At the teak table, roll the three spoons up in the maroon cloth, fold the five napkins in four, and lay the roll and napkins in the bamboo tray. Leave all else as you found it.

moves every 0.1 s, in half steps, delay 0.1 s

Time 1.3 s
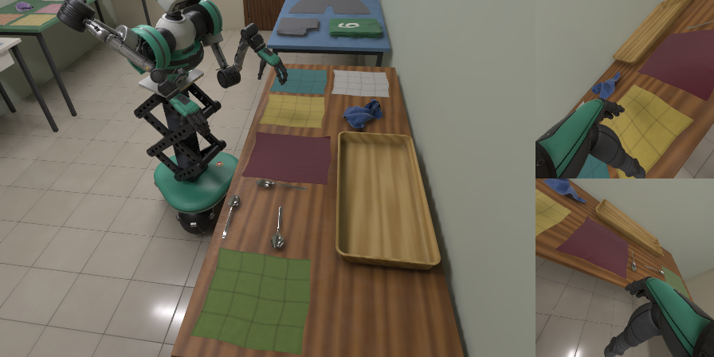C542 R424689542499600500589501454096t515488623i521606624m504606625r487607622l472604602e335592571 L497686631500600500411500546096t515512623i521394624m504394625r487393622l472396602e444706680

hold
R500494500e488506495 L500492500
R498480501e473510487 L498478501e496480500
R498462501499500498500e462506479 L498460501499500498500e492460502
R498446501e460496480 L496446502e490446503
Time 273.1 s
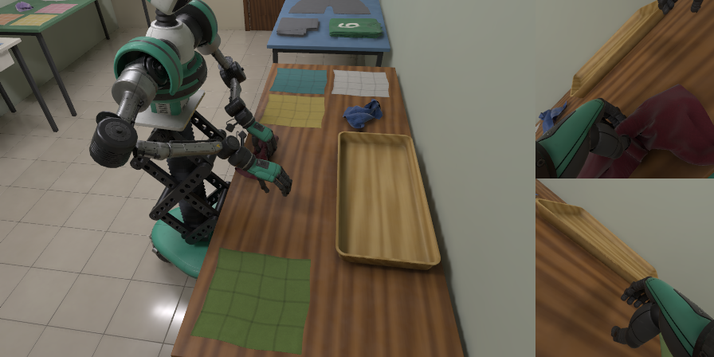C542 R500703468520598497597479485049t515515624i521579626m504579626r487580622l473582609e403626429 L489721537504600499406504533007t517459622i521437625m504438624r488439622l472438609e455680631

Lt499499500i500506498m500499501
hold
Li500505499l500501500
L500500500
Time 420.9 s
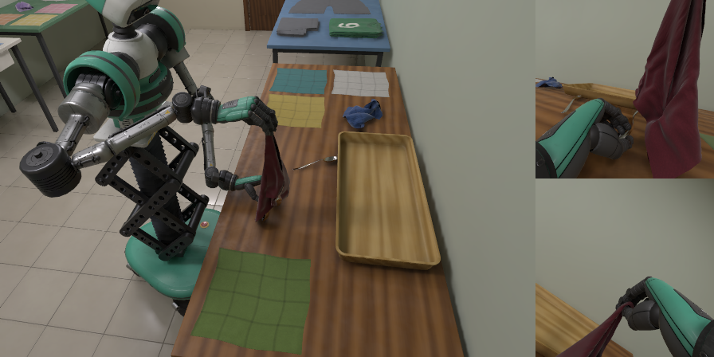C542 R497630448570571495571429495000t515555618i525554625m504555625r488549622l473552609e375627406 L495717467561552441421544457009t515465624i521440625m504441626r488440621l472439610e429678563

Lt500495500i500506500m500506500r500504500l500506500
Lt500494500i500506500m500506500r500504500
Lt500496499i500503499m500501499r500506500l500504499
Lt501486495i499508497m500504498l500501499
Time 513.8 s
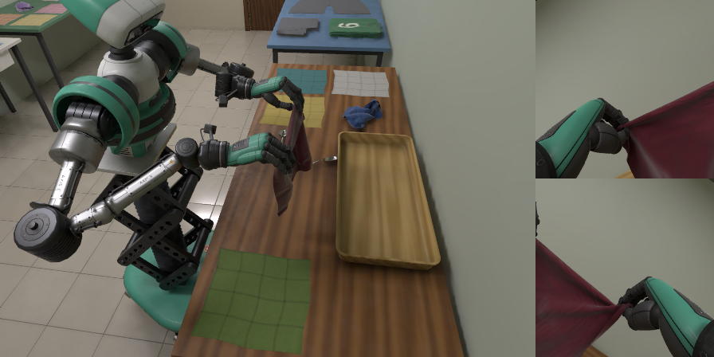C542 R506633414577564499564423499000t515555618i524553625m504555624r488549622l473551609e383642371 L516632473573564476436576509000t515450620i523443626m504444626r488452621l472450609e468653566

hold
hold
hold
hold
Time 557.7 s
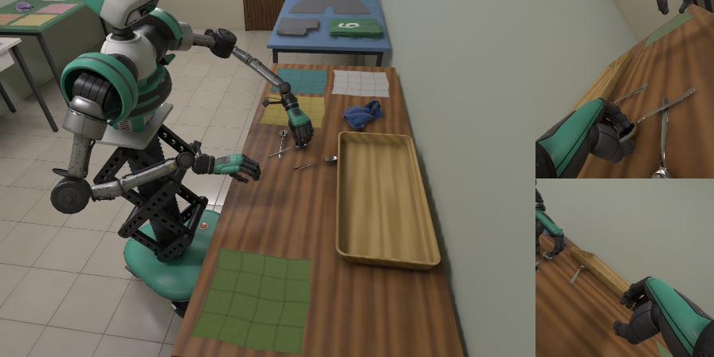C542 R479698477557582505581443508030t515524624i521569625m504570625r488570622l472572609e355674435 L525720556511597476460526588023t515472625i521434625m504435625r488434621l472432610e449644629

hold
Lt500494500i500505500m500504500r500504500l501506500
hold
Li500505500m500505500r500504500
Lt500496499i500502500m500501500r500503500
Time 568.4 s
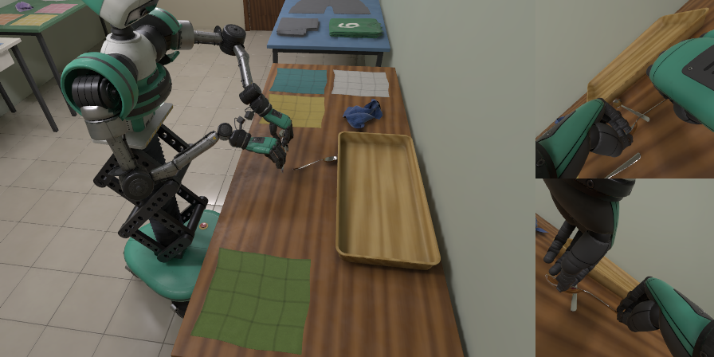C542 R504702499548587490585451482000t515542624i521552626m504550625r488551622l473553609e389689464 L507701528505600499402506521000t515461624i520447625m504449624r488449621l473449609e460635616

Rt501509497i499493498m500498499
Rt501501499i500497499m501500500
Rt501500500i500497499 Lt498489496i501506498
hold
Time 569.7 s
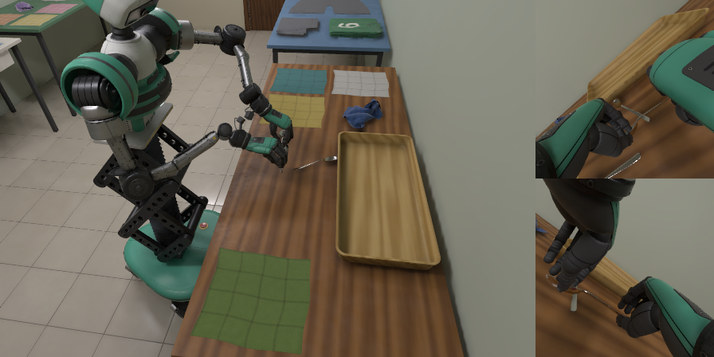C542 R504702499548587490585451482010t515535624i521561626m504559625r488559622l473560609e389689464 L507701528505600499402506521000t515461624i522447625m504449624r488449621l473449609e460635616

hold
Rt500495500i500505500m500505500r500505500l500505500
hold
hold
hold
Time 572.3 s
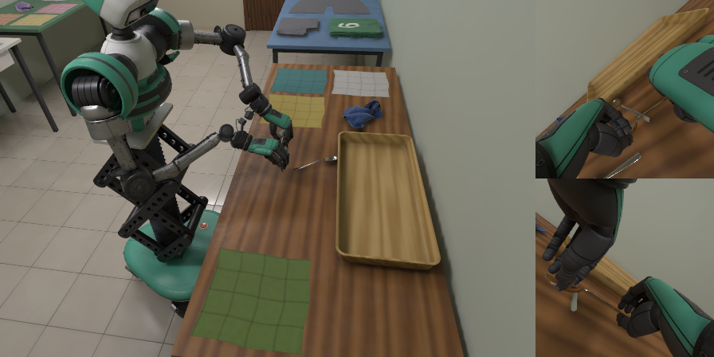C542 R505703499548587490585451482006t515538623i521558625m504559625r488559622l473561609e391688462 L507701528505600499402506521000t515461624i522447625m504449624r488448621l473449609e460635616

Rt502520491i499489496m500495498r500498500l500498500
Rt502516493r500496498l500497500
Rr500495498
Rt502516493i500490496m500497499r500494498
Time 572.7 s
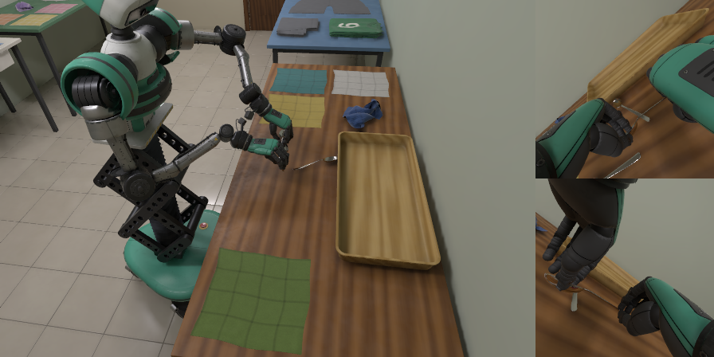C542 R505703499548587490585451482000t515543622i521555624m504557624r487558622l473558609e391688462 L507701528505600499402506521000t515461624i522447625m504449624r488448621l473449609e460635616

Rm500497499r501496498l500499500
Rt502517492l500499500
Rt502518492i499490496
Rm501497499r500497499
Rr500498499
Rm500496499l500499500
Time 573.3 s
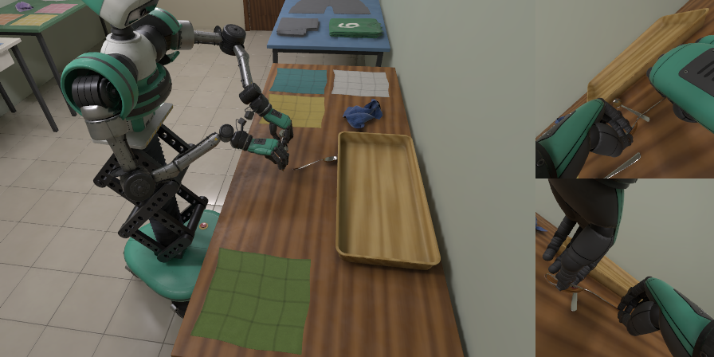C542 R505703499548587490585451482000t515543622i521555624m504556624r488557621l473556609e391688462 L507701528505600499402506521000t515461624i522447625m504449624r488448621l473449609e460635616

Ri499489496r500497499
Rr500497499
hold
Rt503518492m501496498
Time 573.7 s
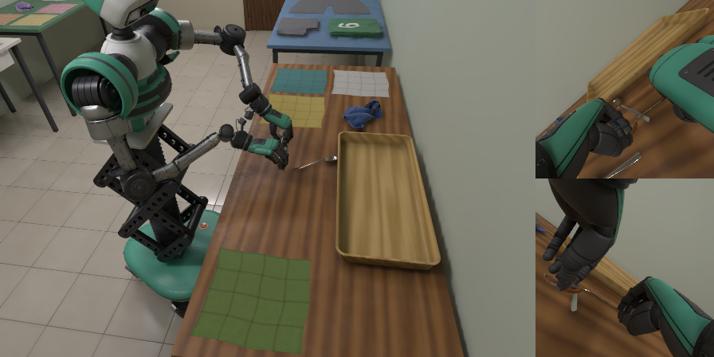C542 R505703499548587490585451482000t515543622i521555624m504556624r488557621l473555609e391688462 L507701528505600499402506521000t515461624i522447625m504449624r488448621l473449609e460635616

Lt499495499i499504499m500502499
Lt501500500i500501500m500501500
Lt500501500i500499500m500499500r500499500l500499500
Lt500502500i500498500m500498500r500498500l500498500
Li500498500m500498500r500497500l500497500
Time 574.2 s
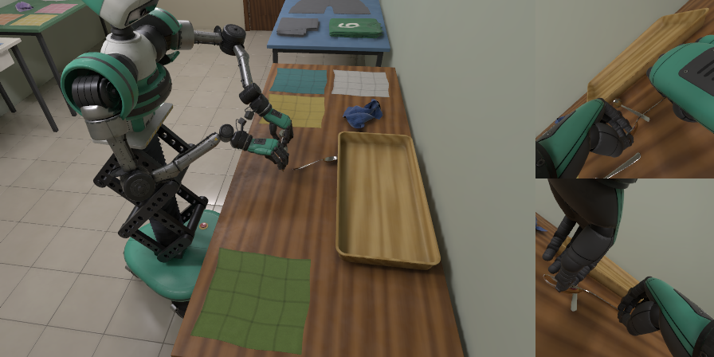C542 R505703499548587490585451482000t515543622i521555624m505556624r488558621l473555609e391688462 L507701528505600499402506521001t516463624i521446626m504448624r488448621l473449609e460635616

hold
hold
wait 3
Lt500503500i500495500m500495500r500495500l500495500
Lt499504500m500494500r500493500l500492500
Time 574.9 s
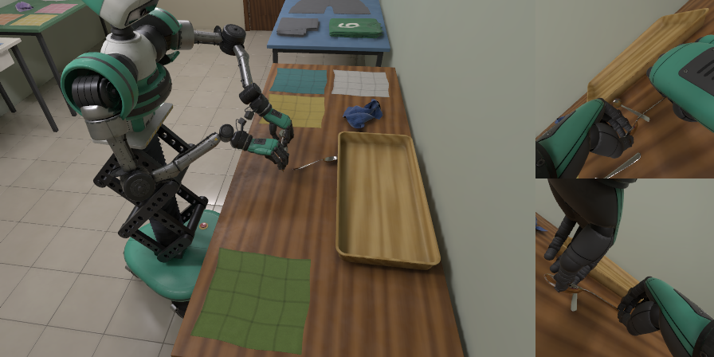C542 R505703499548587490585451482000t515543622i521555624m505556624r488558621l473555609e391688462 L507701528505600499402506521004t516464624i521444626m504446624r488445621l473446609e460635616

Lm500494501l500492500
Lm500496501l500494500
Rt502518492i500488495m500495498r500498500 Lt500501500
hold
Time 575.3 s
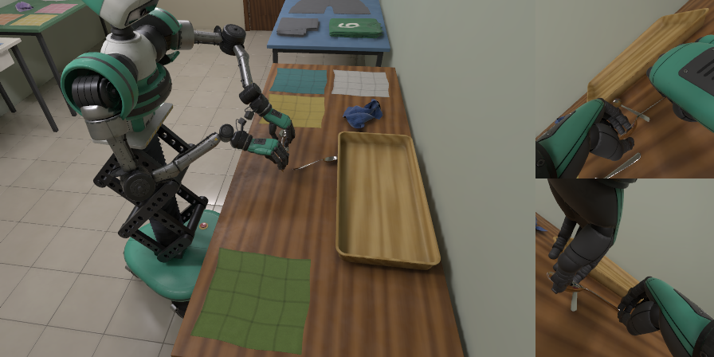C542 R505703499548587490585451482000t516543622i521555625m505556624r488557621l473555609e391688462 L507701528505600499402506521013t515467624i521439626m504440625r488439621l473437609e460635616

Lt500504500i500496499m500496500r500496500l500496500
Lt500504500
hold
hold
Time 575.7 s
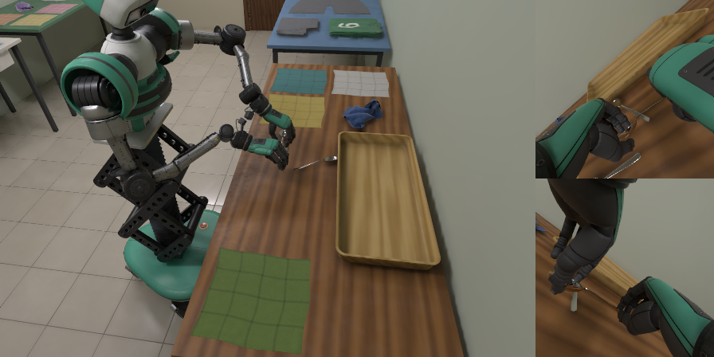C542 R505703499548587490585451482000t516543622i522555625m504556624r487557621l473555609e391688462 L507701528505600499402506521019t515470624i521436625m504436625r488436621l473433609e460635616

L500498500t500502500i500499500m500498500r500498500l500498500
L498494501497498499500
L497486504t500502500i500498500m500498500r500498500l500498500
R500498500 L495480507495500498500
L493478508493500495500t500502500i500498500m500498500r500498500l500498500
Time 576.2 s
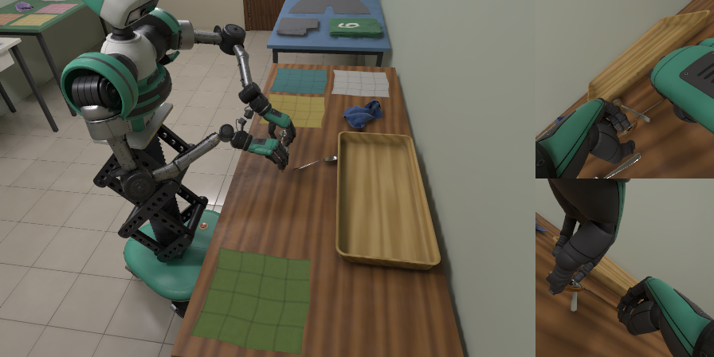C542 R505703499548587490585451482000t516543622i522555625m504556624r487557621l473555609e391688462 L507700528506600498402506520024t515473624i521434625m504433625r488433621l473431609e460635617

L493482508493500495500
L493486508493500495500
L496490509490498494500
L496492509487496493500
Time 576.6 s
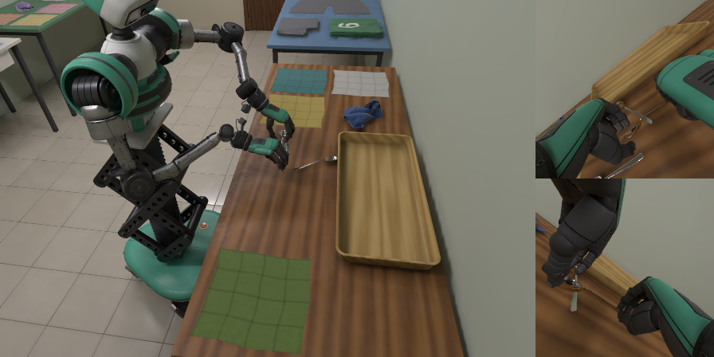C542 R505703499548587490585451482000t516543622i522555625m504556624r487557621l473555609e391688462 L506696530509599493403510520028t515474624i522432625m504432625r488431621l472429609e458634621

L497494511486494491500
L495492512485492488500t500501500i499499500l500499500
L495494512482488487500
L494494510480488488500i500499500
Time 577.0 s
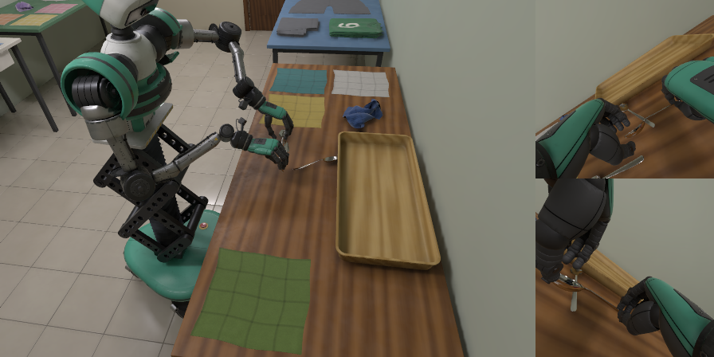C542 R506703499548587490585451482000t516543622i522555625m504556624r487557621l473555609e391688462 L505695532516597484403518515028t515474624i521432625m504431625r488431621l472429609e455636625

L492496511480486488500
Ri498487494m500495497r501497499l500499500 L493498513479486486500m500499500r500499500
L495498512479484486500
L495498512479484486500e486512512
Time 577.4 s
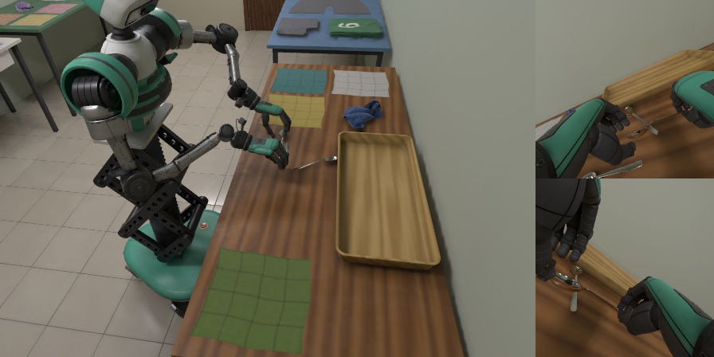C542 R505703499548587490585451482000t516543622i522555625m504556624r488557621l473555609e391688462 L504694533527593473404528503029t515475624i521431625m504431625r488431621l472428609e450639630

L494496510481486485500e487512509
Rr500499500 L496498509482486487500t500501500i500499500l500499500
L496500509483486489500
L496500509485488490500
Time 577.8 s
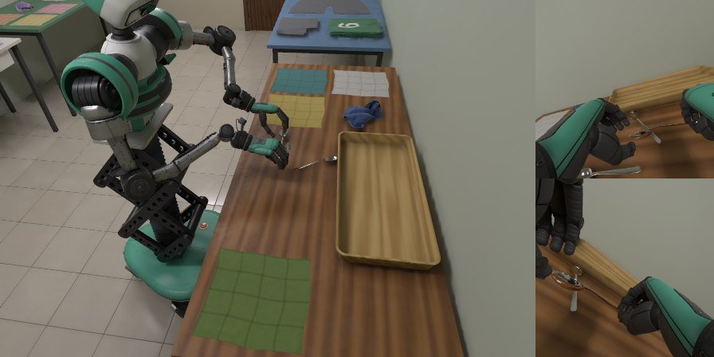C542 R505703499548587490585451482000t516543622i521555625m504555623r488556621l473554609e391688462 L504693535539585464408537489030t515475624i521431625m504431625r488430621l472428609e447642632

L497500506488490490500
L497498504490492494500t501501500m500499500r500499500
L499500503494494497500
hold
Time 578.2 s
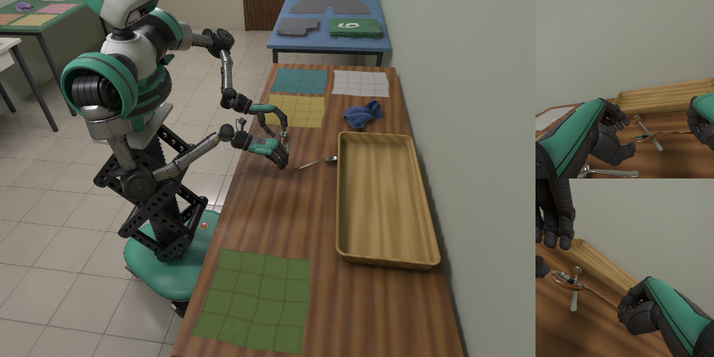C542 R505703499548587490585451482000t516543622i521555625m504555623r488556621l473554609e391688462 L503693536546579460411541478031t515476624i521430625m504430625r488430621l472428609e445645632

hold
hold
L500502500497504499500
L503502501496510500500l500499500
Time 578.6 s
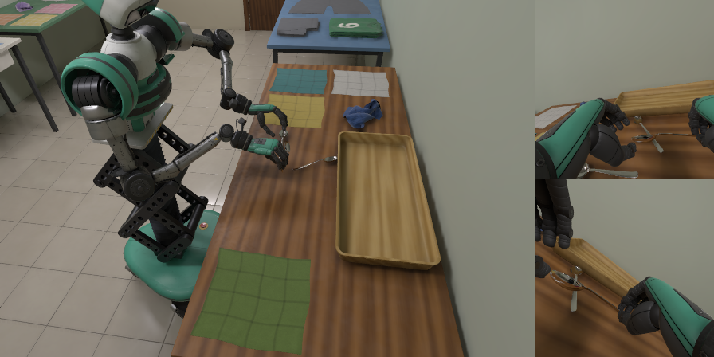C542 R505703499548587490585451482000t516543622i521555625m504555623r488556621l473554609e391688462 L503693537547578459412541477032t515477624i521430625m504430625r488429621l472428609e445645632

L505506502492518502500
L510506502489524501500
L511510503488528502500
L513510502486530503500t500501500i500499500m500499500r500499500
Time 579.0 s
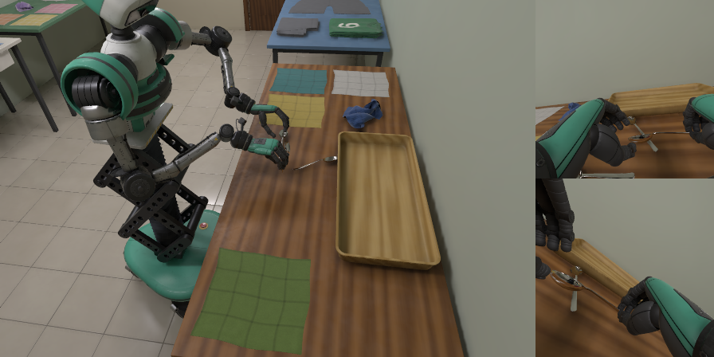C542 R505703499548587490585451482000t516543622i521555625m504555623r488556621l473554609e391688462 L505694536541576449409540486032t515477624i521430625m504430625r488429621l472427609e443643636

L512510501486530503500
L513512500488528502500
L512512501491522500500e496496505
L511512499494514501500
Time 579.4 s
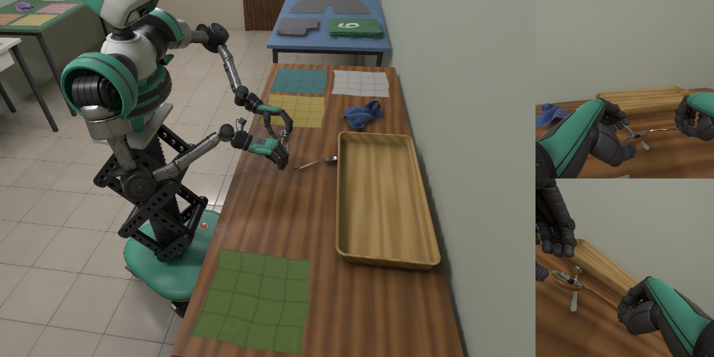C542 R505703499548587490585451482000t516543622i521555625m504555623r488556621l473554609e391688462 L507696536528571436407538501034t515478624i521429625m504429625r488428621l472427609e439641639

L509512495496508500500
L507514492
L505516488
L506516486
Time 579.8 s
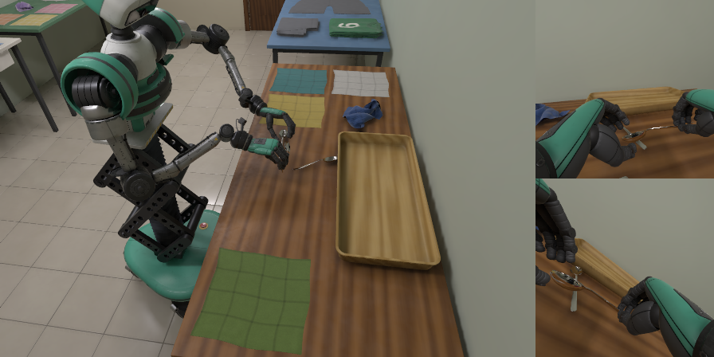C542 R505703499548587490585451482000t516543622i521555625m504555623r488556621l473554609e391688462 L508699535525569432408538505034t515478624i521429625m504429625r488428621l472427609e440642639

L506516481
L506516481
L504516482
L503514485
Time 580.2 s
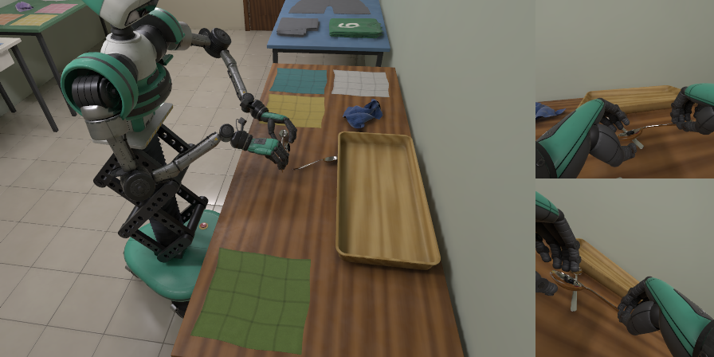C542 R505703499548587490585451482000t516543622i521555625m504555623r488556621l473554609e391688462 L509702531525569432408538505034t515478624i521429625m504429625r488428621l472427609e441645635

L502510487
L503506492
hold
hold
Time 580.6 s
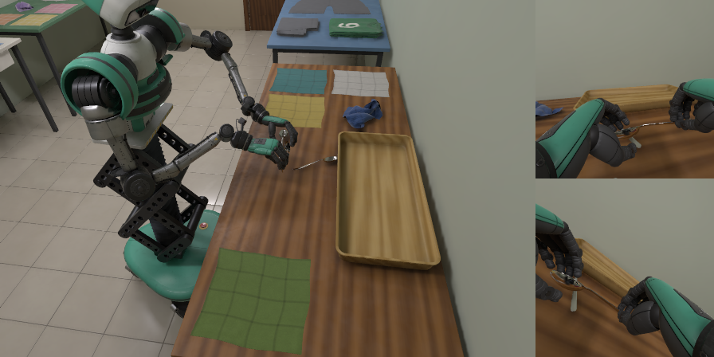C542 R505703499548587490585451482000t516543622i521555625m504555623r488556621l473554609e391688462 L510704529525569433408538505034t515478624i521429625m504429625r488428621l472427609e443648633

hold
Lt500496500i500504500m500504500r500504500l500504500
Lt500492499m500502500
Lt500499500i500501500m500502500r500501500l500502500
Lt500497500i500502500m500502500r500501500l500501500
Lt501486496i499507498m500505498r500501500
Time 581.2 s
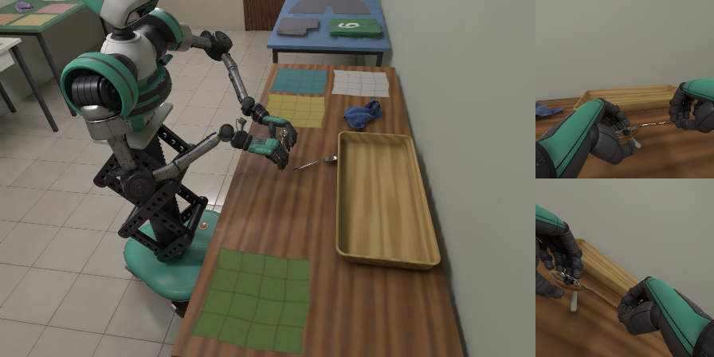C542 R505703499548587490585451482000t516543622i521555625m504555623r488556621l473554609e391688462 L510704529525569433408538505026t515472624i521432625m504431625r488431621l472430609e443648633

Lt500498500i500501500m500501500
Lt501491498i500505499m500503499r500505500l500505500
Lt499504502i500501501m500503501
Lt500496499i500502500m500502500
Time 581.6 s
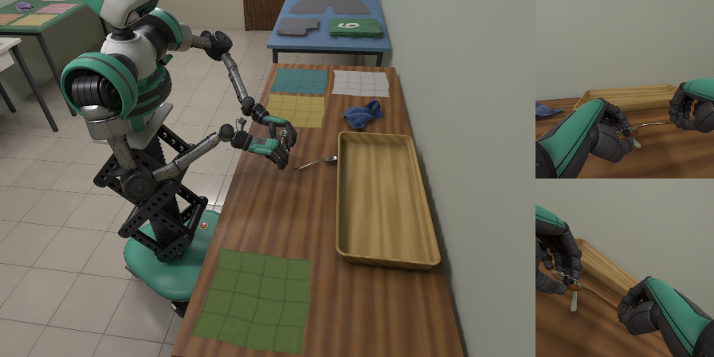C542 R505703499548587490585451482000t516543622i521555625m504555623r488556621l473554609e391688462 L510704529525569433408538505018t516467623i521435625m504434625r488433621l472431609e443648633

Lt501484495i499508498m501505499
Lt500502501i500499500m501500500
Lt500495498i500503499m500502499r500501500l500504500
Rt502517493i499485494m500496499 Lt501490496i500505498m500503499r500503499
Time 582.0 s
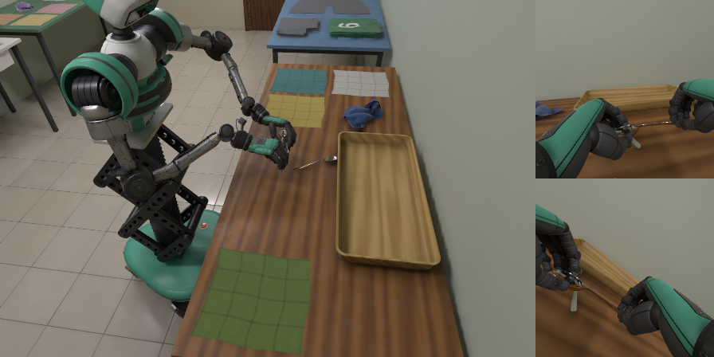C542 R505703499548587490585451482000t516544622i521555625m504555623r488556621l473554609e391688462 L510704529525569433408538505005t516459621i520441624m504438624r487435622l472435609e443648633

Lt499507502i500498501m500499501r500501500l500499500
Lt499510503i500495502m500502501l500501500
Lt500503502i500498501m500498501
Rt502519491i501489495m500496498r500497499l500499500 Lt502484494i500508497m500504498r500502499
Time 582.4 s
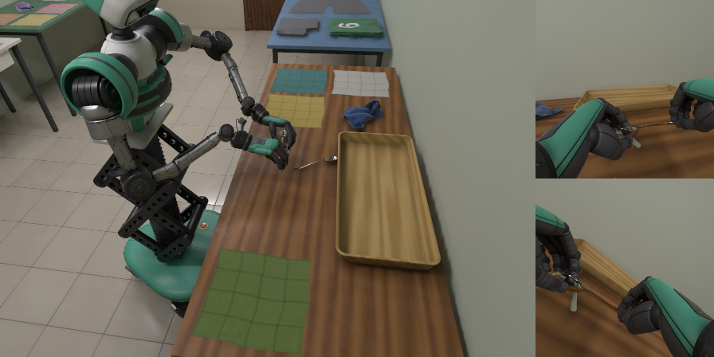C542 R505703499548587490585451482000t516544622i519554624m504555624r488556621l473554609e391688462 L510704529525570433408538505012t515465623i521438625m504438625r488437621l472437609e443648633

Rm500497499 Lt504469487i500516494m500507497r500504499
Rt501494503i501501501m500501502r499499500 Lt499503502i500502501m500502501r500504500
Rt500495503i499498501m500498502r499497501 Lr500502501
Lt500506503i499499501m500498502
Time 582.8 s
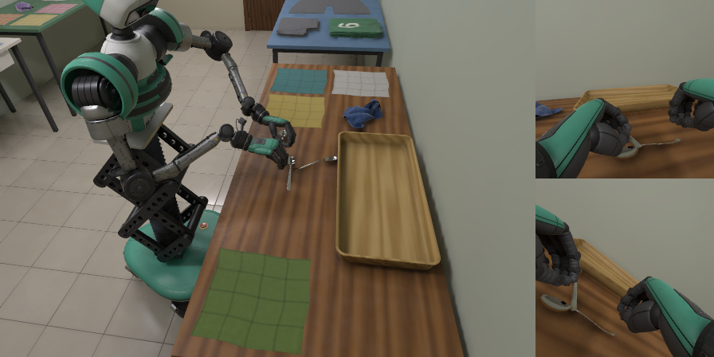C542 R505703499548587490585451482000t515547621i522554625m504553624r488553621l473553609e391688462 L510704529525569433408538505000t516452620i521443624m504444623r488440621l472439609e443648633

Rt501500500i499498499m500499500 Lt500506501i500499500
Rt501505499i500496498m500499499 Lt500497500i500504500m500505500r500505500l500505500
Rt501504499i500497499 Li500503501
Lt500497501i500504501m500505500r500505500l501505500
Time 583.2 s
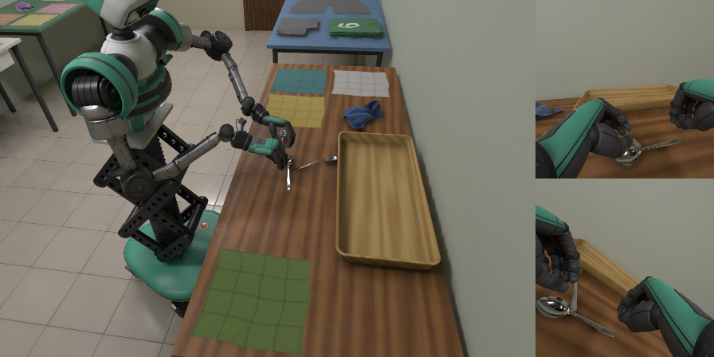C542 R505703499548587490585451482000t514543624i521554625m504552625r487551622l473553609e391688462 L510704529525569433408538505005t515462624i521442625m504443625r487441622l472440609e443648633

Lt500497500i500505500m500504500r500505500l501505500
R499498498 Lt500504500i500498499m500496500r500497500l500497500
R496498493500498500500t501499500i500498499m500501500r500502500l499502500 L498500501504502500500i500497499
R491496482t501496500i500501499m500503500r500505500l499504500 L498500501509504500500t500503500i500497500m500496500r500496500l500496500
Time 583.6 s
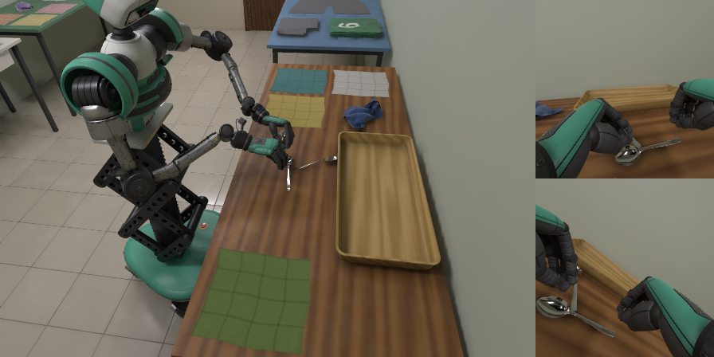C542 R505703499548587490585451482000t514544624i521554626m504552625r487551622l473553609e391688462 L510704529525569433408538505000t515459624i521447626m504447625r487447622l473445609e443648633

R486494469500496500500t501492501i500504500m500506501r500508500l500506500 L499500503516506501500t500504500i500496500m500496500r500496500l500496500
R482492457500494500500t501494501i500503500m500503501r500505500 L497500504522508500500t500504500i500496500m500496500r500496500l500496500
R477490447500490500500t500493500i500505500m500505500r500505500l500506500 L496500505530512500500t500505500i500496500m500496500r500496500l500495500
R472490438500490500500t500496500l500504500 L495500503532514501500m500497500r500497500
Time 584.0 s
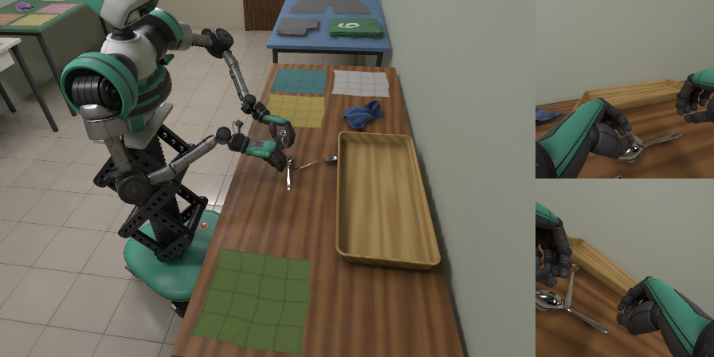C542 R503702494548587491586451484003t515538624i521556625m504557626r487557622l473558609e388687457 L510705530523576439408537512009t515465624i521442625m504441625r487441622l472439609e445644633

R468488431499490498500t500495500i500505500m500505500r500504500l500505500 L495500503537516501500t500504500i500497500m500497500r500497500l500497500
R469488428501490497500t500497500i500503500m500503500e459464418 L494502505538516500500t500503500i500496500m500497500r500496500l500497500
R468486426502488499500t500496500i500504500m500504500r500504500l500504500e459454413 L494502505539516502500t500504500i500496500m500496500r500496500l500496500e536440479
R468486426500488500500t500497500e459446418 L494502505539514502500t500503500i500496500r500497500e535442473
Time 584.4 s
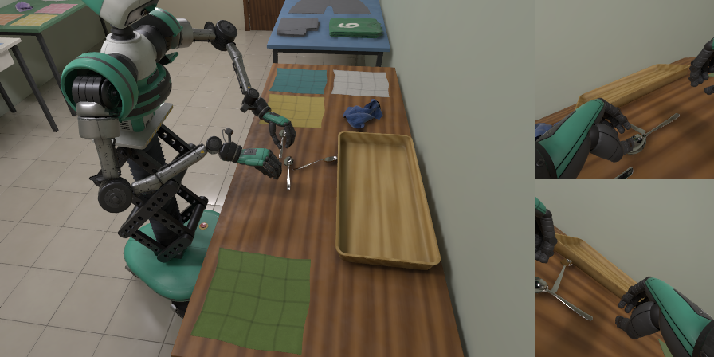C542 R497699481550587495586450491013t515533624i521561625m504561625r487561622l473564609e380682442 L508706531517589457410532530017t515469624i521437625m504437625r487437622l472435609e450635631

R470486430500488500500t500496500i500504500m500504500r500504500l500503500 L495502503538514500500t500503500i500497500m500496500r500497500l500497500e533446469
R473488435500490500500t500497500i500503500m500503500r500503500l500503500 L495504503534514500500t500503500i500497500m500497500r500497500l500497500
R476490445500492500500t500496500i500504500m500504500r500504500l500503500 L496502505530512500500t500504500i500497500m500497500r500496500l500496500
R480492457500494500500t500497500i500503500r500503500l500503500 L497500504525510500500t500504500i500497500m500497500
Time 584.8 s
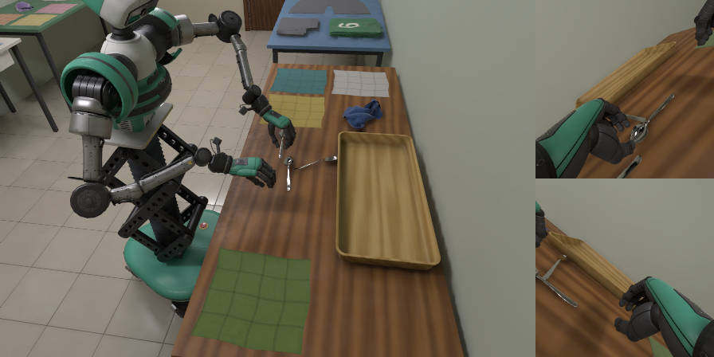C542 R491696467550587499586450498021t515529624i521565625m504565625r487565622l473567609e372671427 L507707533513597479413521545025t515473624i521433625m504433625r487433622l472431609e457625626

R486494469500494500500t500496500i500503500m500503500r500503500l500503500 L496500502519508501500t500504500i500496500m500497500r500497500l500496500
R492496480 L498502501512506501500r500498500l500498500
hold
R499498498 Lm500499500
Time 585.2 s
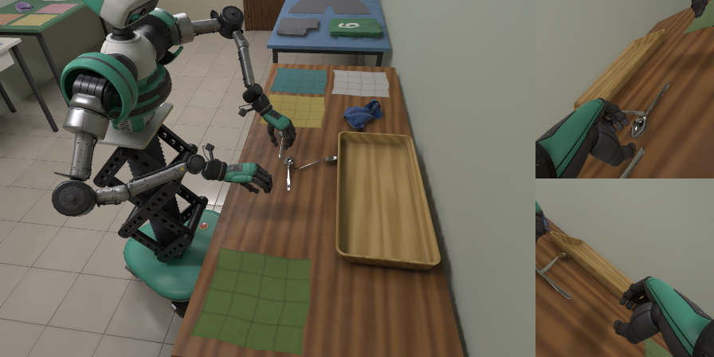C542 R488695460550586501586450502028t515525624i521568625m504569625r487569622l473571609e368663420 L506707534512599492416514553033t515477624i521429625m504429625r487429622l472427609e460620622

hold
hold
L501502497t500499500i500501500m500501500
L502504495t501497500r500501500l500501500
L504510491501502502500t501491498i500505499m500502499
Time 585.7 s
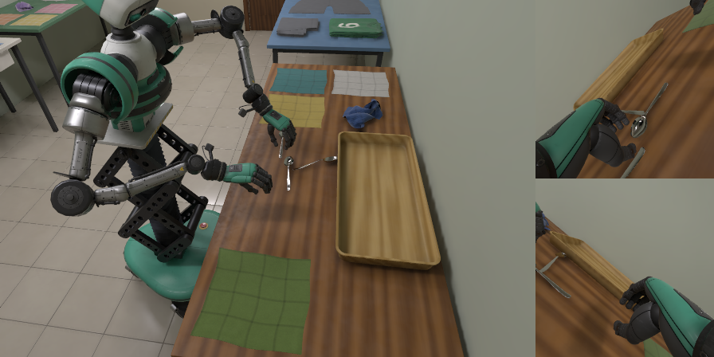C542 R488695460550586501586450502030t515524624i521569625m504569625r487569622l473571609e367663420 L507708534512599493416514553034t515478624i521428625m504429625r487428622l472426609e460620622

L507514487501504502500t500499500i500501500m500501500r500502500l500502500
L510518484502504504500t500496500i500503500m500502500
L510520484501504502500t500502501i500500501r500502500l500502500
L508522485501504502500t500498500i500501500m500501500e511506474
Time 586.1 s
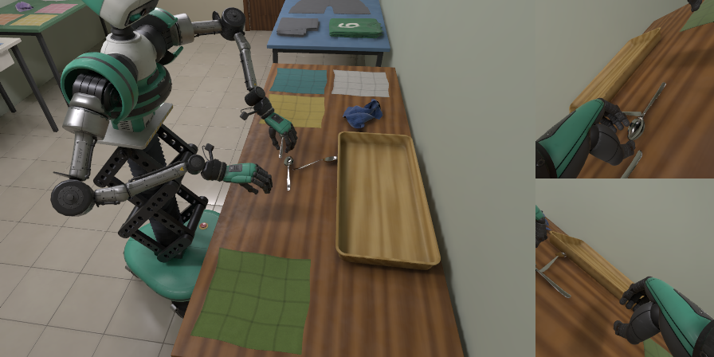C542 R488695460550586501586450502030t515524624i521569625m504569625r487569622l473571609e367663420 L508710532510599493417512555028t515473624i521431625m504430625r487430622l472428609e461621619

L507522487501504502500t501492498i500505499m500503499r500502500l500502500
L508518489t500499500i500502500m499500500r500501500
L503520494501502502500t500497500i500503500m500501500
L503516496t499506502i500498501
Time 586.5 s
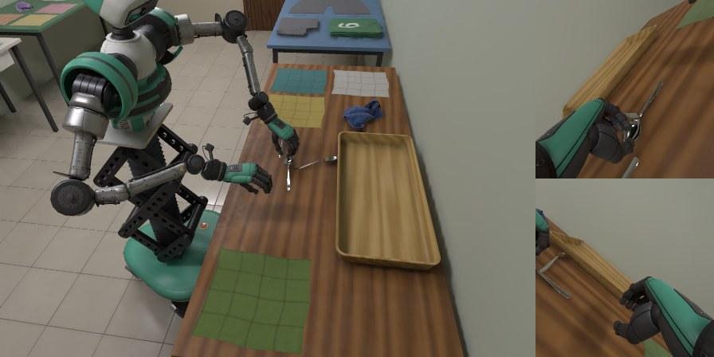C542 R488695460550586501586450502030t515524624i521569625m504569625r487569622l473571609e367663420 L509715529509599494418511557020t516468623i521435625m504433625r487432622l472430609e463623614

L500516500
L500514500
L500514500t500501500i500499500
L500512500
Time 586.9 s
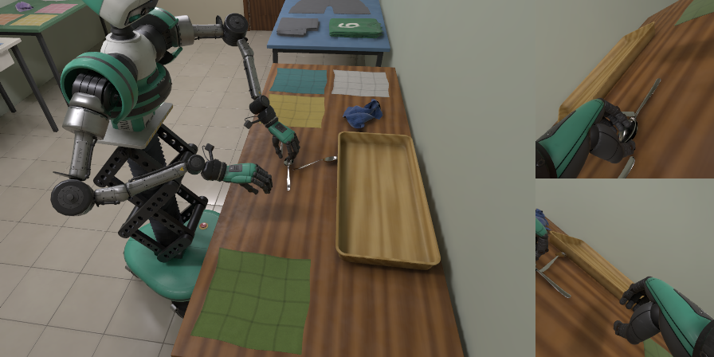C542 R488695460550587501586450502030t515524624i521569625m504569625r487569622l473571609e367663420 L510718529508599494419510557026t515473625i521433626m504433625r487432622l472430609e464625613

L500512500
L500508500
hold
L498502501
